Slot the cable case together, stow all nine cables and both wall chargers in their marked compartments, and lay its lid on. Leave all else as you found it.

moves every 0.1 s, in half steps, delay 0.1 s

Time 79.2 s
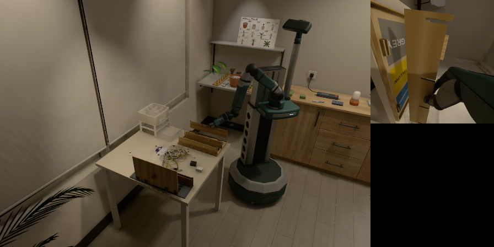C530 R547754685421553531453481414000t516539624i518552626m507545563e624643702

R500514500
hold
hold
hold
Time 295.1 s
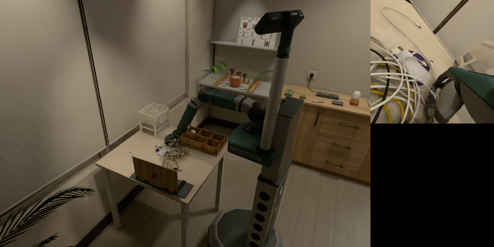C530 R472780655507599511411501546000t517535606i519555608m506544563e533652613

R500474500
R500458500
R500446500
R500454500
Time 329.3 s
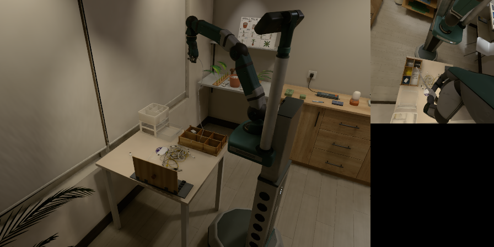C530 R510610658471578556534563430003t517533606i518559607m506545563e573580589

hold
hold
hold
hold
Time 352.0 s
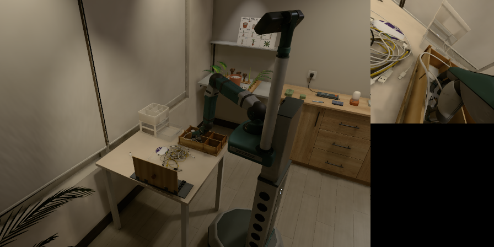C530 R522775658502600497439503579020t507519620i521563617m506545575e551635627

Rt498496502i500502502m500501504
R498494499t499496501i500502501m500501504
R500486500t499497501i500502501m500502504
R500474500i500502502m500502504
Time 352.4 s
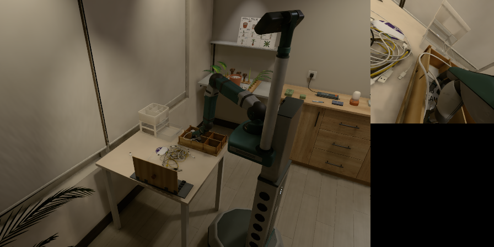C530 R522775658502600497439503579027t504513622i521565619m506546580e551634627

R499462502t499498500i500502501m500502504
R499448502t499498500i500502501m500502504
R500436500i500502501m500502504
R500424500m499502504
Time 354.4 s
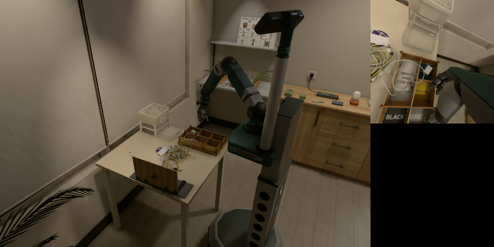C530 R536733672525586455458551575045t502509623i521577625m505562604e567607623

R501502503m500501502
Rm500501502
Rm500501502
Rm500501502
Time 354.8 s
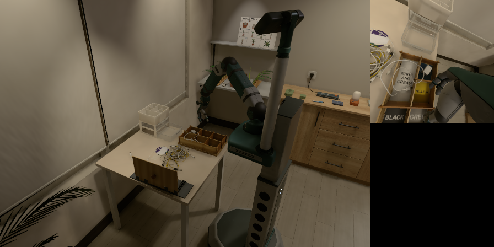C530 R536733672525586455458551575046t502509623i521578625m504563606e567608624

R492504498505498503500t506499500i495506494m501485483
R465518489530484515500t511503494i495500482m502480467
R438534480556470528500t512506484i496498483
R425542475568464535500i500495490
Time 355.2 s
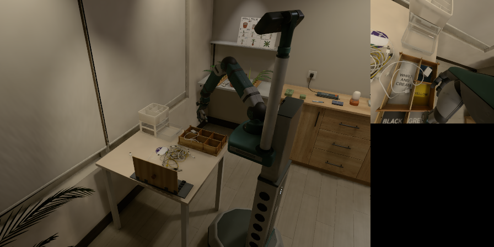C530 R533735672523590463453544577038t508510622i517579618m505548589e566607622

R423544474571464537500t503507490i500498498m500499496
R425548475571466537500t500503499
R425550475571470537500t500502499i500495499m500500498
R427554478565474535500t501503499i501496500m500500499
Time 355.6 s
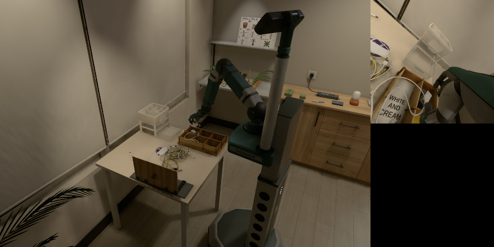C530 R518744669503599513430492571026t516519607i516575608m506543575e558611620

R438556483556480530500t501503499i500499500
R461560496536488518500t500503499i500498499
R480560507516496509500t500502500i500499500m500500501
R487554514t500500499i500497500m499500500
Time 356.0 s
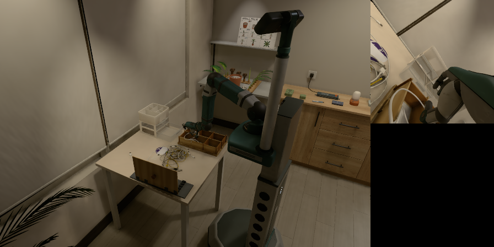C530 R504756668480585548426454550020t516522606i517571607m506543574e546637624

R491548516t500499500i500500501m500500501
R492540514502500501500t501501500i500501500
R495532513
R498518508t500501500
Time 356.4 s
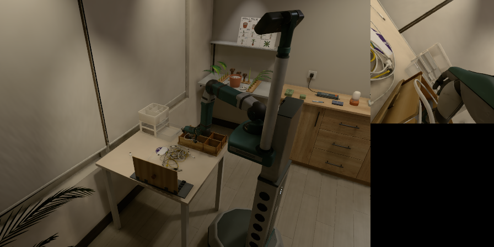C530 R503765671479585549427453549020t517522606i517570608m506543574e545645625

R498506503500500500500
hold
hold
hold
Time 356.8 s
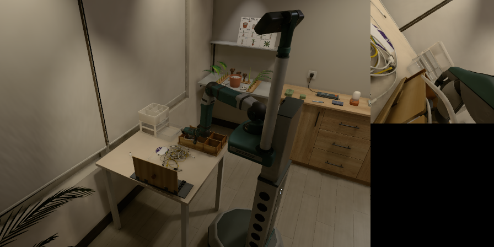C530 R502767672479584549427453549019t517523606i517571607m506543575e545648625

hold
R501498498
hold
hold
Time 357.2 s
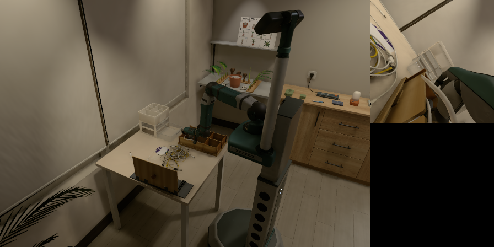C530 R502767672479584549427453549019t517523606i517571607m506543575e545648625

Rt500501500i500499500
Rt501505500i501495500
hold
Ri500495500
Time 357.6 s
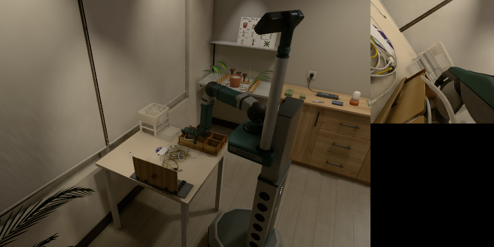C530 R502767672479584549427453549015t517526606i517568607m506543575e545648625

Ri500495500
Rt500501500i500495500
Rt500502500i501495500
Rt500503500i501495500
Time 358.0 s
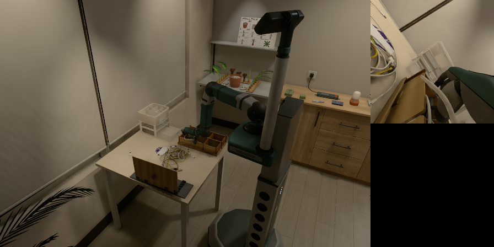C530 R502767672479584549427453549010t518529606i518563608m506543575e545648625

Rt500504500i501495500
Rt500504500i500495500
Rt500504500i500495500
Rt500503500i500495500
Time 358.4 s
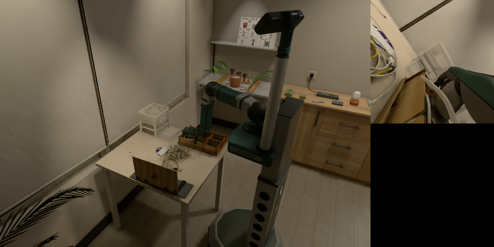C530 R502767672479584549427453549002t518533606i519556608m506543575e545648625

Rt500503500i501495500
Rt500501500i501495499
Rt500498500i501495499
Rt500502499i500498499m500500499
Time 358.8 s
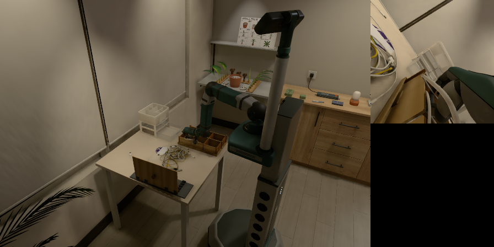C530 R502767672479584549427453549000t518536606i520551608m506543575e545648625

Rt501508497i501495497m500500497
Rt501512495i501492494
Rt501511495i501492494m500500497
Ri501492494m500500497
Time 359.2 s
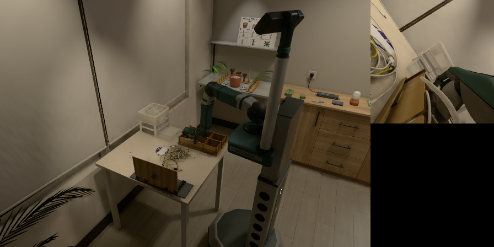C530 R502767672479584549427453549000t517539606i521548607m506543572e545648625

Rm500500497
Rm500500497
Ri502491494m500500497
Rm500500497
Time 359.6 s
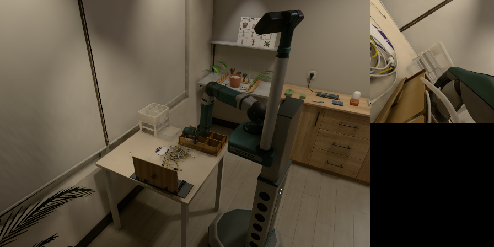C530 R502767672479584549427453549000t517539606i520548607m506544568e545648625

Rt502510495m500500497
Rm500500497
Rm500501498
Rm500501498
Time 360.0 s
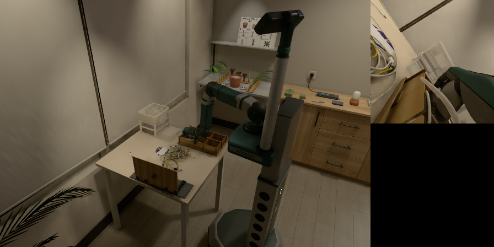C530 R502767672479584549427453549000t517539606i520548607m507544563e545648625

hold
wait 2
R500496500
R500490500
R500480500
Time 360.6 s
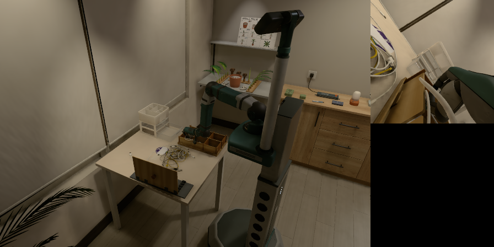C530 R502766672479584549427453549000t517539606i520548607m507545563e545647625

R500470500
R499460502
R500458500
R500468500
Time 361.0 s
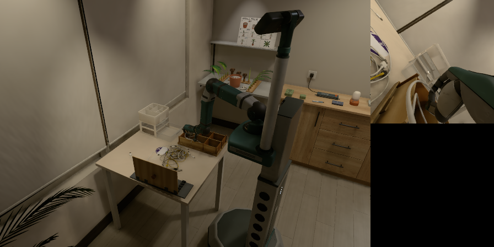C530 R502760672479584549427453549000t517539606i520548607m507545563e546642625

R500484500
hold
hold
R502500501494502499500
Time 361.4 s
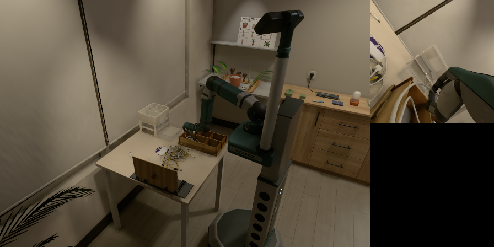C530 R502757672479584549427453549000t517539606i520548607m507545563e546638624

R503496502462510490500
R503490502430520478500
R505486503414530469500
R507488500412536465500
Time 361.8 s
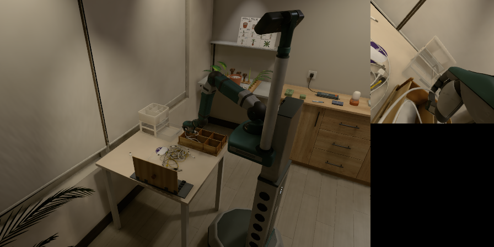C530 R503756671495599514430486571000t517539606i520548607m507545563e549626622

R507492500414542461500
R507494500418546457500
R509496501424554456500
R509496501436564458500
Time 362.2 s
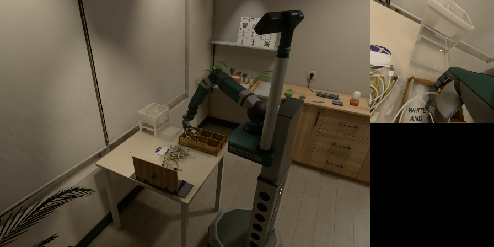C530 R506755668516588456462547579000t517539606i520548607m507545563e550630624

R508498498459578471500
R509500496481592482500
R507502495495598488500
R506502494502600492500
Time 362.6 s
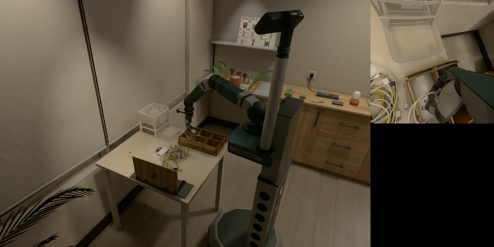C530 R507754667498576435512565575000t517539606i520548607m507545563e549637627

R504502493506600494500
R504500493506600494500
R504502493504600493500
R503502495505600491500
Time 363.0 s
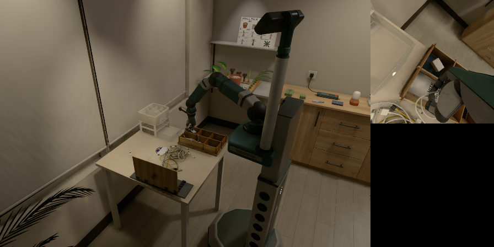C530 R506754667457580458566560545000t517539606i520548607m507545563e550631625

R501502494503600490500
R500500496500600484500
R500500496492596474500
R498502496487592462500
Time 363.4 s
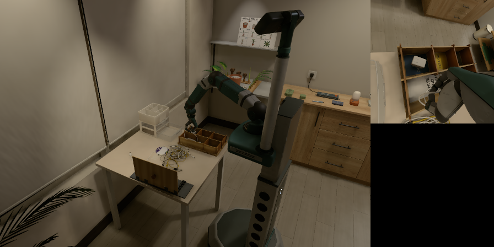C530 R506755667447584489585553497000t517539606i520548607m507545563e549630624

R497502498485588454500
R498502499487580451500
R498500499492550465500
hold
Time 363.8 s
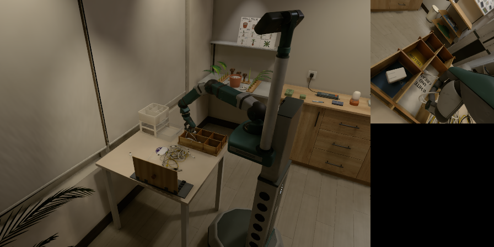C530 R507755667475597505579524443000t517539606i520548607m507545563e544644624

hold
R503500499500500500500
hold
hold
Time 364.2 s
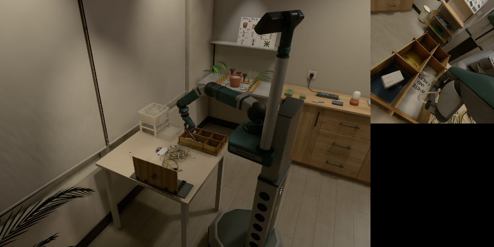C530 R507755667478597506577521440000t517539606i520548607m507545563e544648624

hold
hold
hold
hold
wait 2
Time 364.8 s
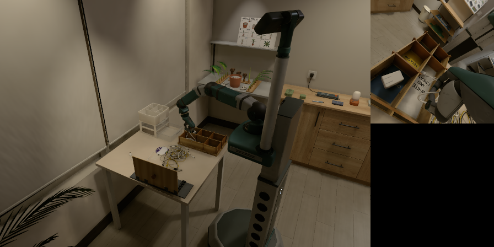C530 R507755667478597506577521440000t517539606i520548607m507545563e544648624

hold
hold
hold
hold
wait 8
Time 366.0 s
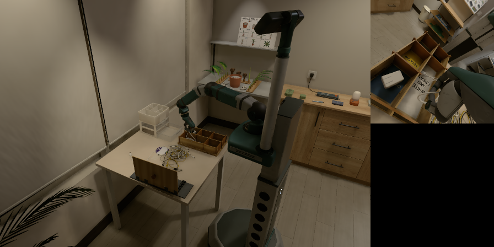C530 R507755667478597506578521441000t517539606i520548607m507545563e544648624

hold
hold
hold
hold
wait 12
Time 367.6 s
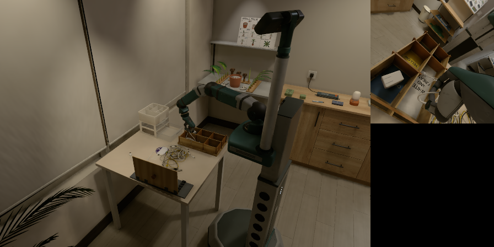C530 R507755667478597506578521441000t517539606i520548607m507545563e544648624

hold
R502526504510500510500
R505552507519502518500
R506562506519502518500
R502560504514502513500
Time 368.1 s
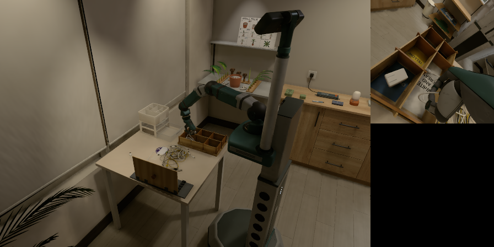C530 R507762668470594514575532442000t517539606i520548607m507545563e544646624

R500562500508500507500
R499560497
R499538497
hold
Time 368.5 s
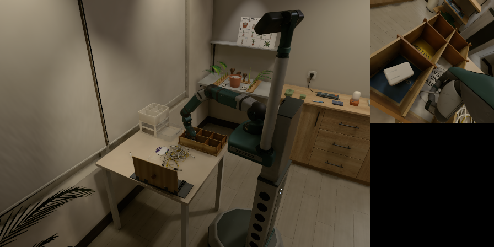C530 R507774668467593518574538444000t517539606i520548607m507545563e544652625

hold
hold
R500500500
hold
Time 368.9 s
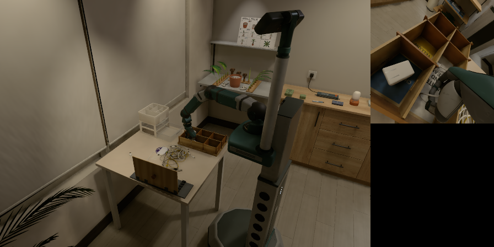C530 R507775668466592518574538444000t517539606i520548607m507545563e544653625

Rt496495506i501496500
Ri500507505
Rt496495506
Rt496494505i500507504
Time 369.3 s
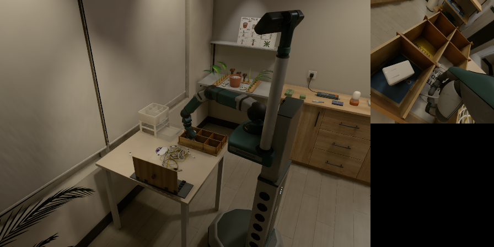C530 R507775668466592518574538444000t513534612i520553611m507545563e544653625

Rt497493505i501508504
Rt497492505i501508504
Rt497492504i501507503
Rt496492503i500504502
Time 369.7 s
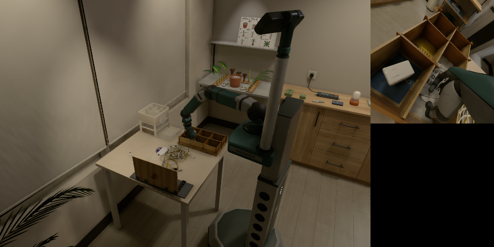C530 R507775668466592518574538444012t510526618i521561616m507545563e544653625

Rt496492503i500503502
Rt498493503i500502502
Rt499494502i500502502
Rt499495502i500502502
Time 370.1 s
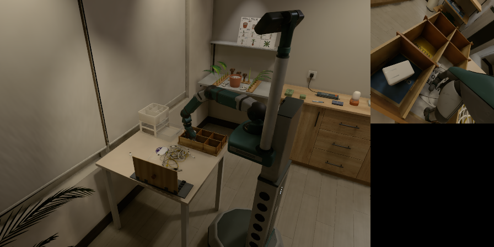C530 R507775668466592518574538444025t506515622i521565619m507545563e544653625

Rt499496502i500502502
Rt499497501i500503502
R501496498i500503502
R504492498i500505502
R506486497i500507502
R510476494i500505502
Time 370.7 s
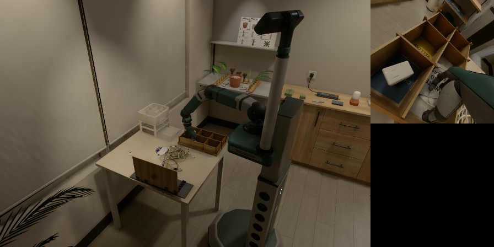C530 R507774668466592518574538444031t504511623i521569621m507545563e544652625

R513462494
R518450489500502500500i500501501
R520440489i500502501
R524430486498502499500i500502501
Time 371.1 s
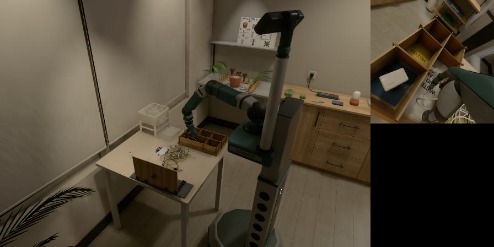C530 R511765666466592519573538443033t504511623i521574624m507545563e546639624

R527422486498502499500i500502501
R524416486i500502501
R514410492
R511416502497482505500
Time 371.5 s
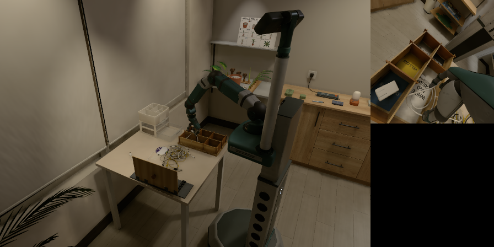C530 R515751664466592519572538443035t504511623i521577625m507545563e549626622

R519438511495444516500
R532464516495414525500
R535482520496398528500
R532490521498392527500
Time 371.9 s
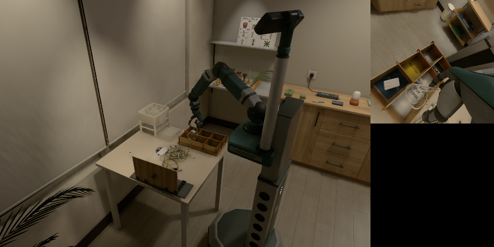C530 R520737665451587499585547476035t504511623i521577625m507545563e558613621

R528492519502392524500
R527494518504392521500
R525492517506390517500
R523492516510390515500
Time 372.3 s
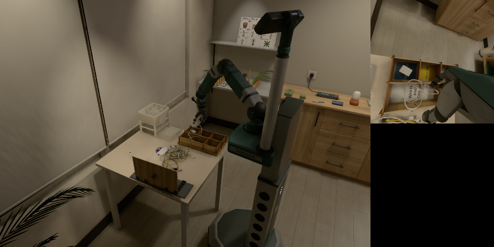C530 R526736668454579461570560539035t504511623i521577625m507545563e564611624

R521492515511390513500
R520492514511390509500
R519492511513390505500
R518492508514390504500
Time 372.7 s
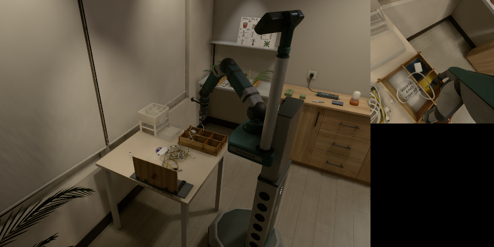C530 R531734670487581442516559579035t504511623i521577625m507545563e567609624

R518492506515390502500
R514494504513410498500
R508496502507450500500
hold
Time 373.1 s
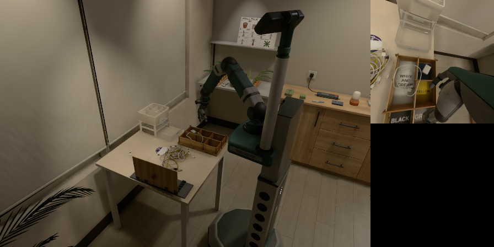C530 R536733672524586454460552576035t504511623i521577625m507545563e567608623

hold
hold
R462520501517494510500t507498497i494507491m500499512
R426540503536488521500t511498493
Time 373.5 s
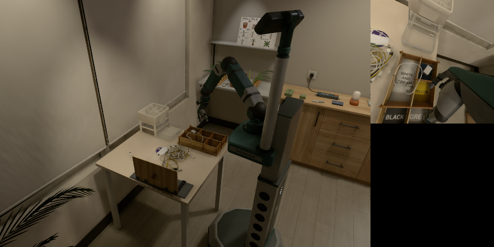C530 R536733672525586456458550575035t505511623i521578625m507544563e566608623

R407550504546484529500i496505492
R413546503544486528500t504499494i499499492
R443530502528492519500t501504491i500496492
R477512500513496510500t501506491i501496493
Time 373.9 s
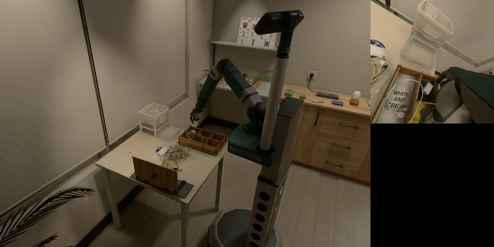C530 R520742674513597482445522580039t515509616i515582614m507544574e560611622

Rt501506493i501495497
R499500497t501504497i501495499
Rt500505498i500495500
Rt500505499i500495500
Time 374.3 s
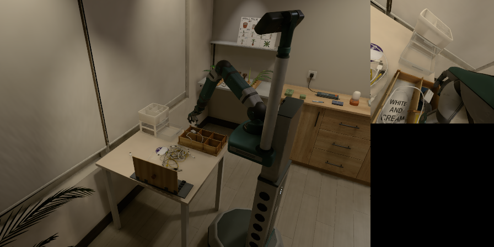C530 R517743674509599488442515580028t516516607i517576608m507544575e559612622

Rt500505500i500495500
Ri501495500
Rt501502500i501495500
R495504501502500501500t501502500i501495500
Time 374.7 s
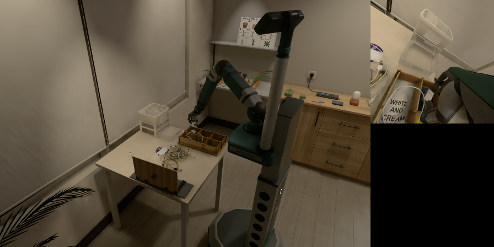C530 R517743674509599488442515580019t516522607i517569608m507544575e559612622

R468524502515496511500t501503500i501495500
R444546505527492521500t500504500i500495500
R451566501524492519500t500504500i500495500
R472574500513496510500t500504500i500495500
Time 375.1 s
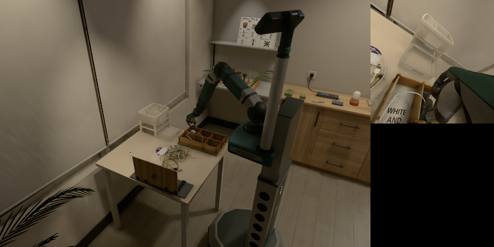C530 R509750675501600499439501579012t517526607i518562608m507544575e554620623

R490568497t501504500i501495500
R496558491503498502500t501504500i501495500
R498552487502498501500t500504500i500495500
R497550485t500504500i500495500
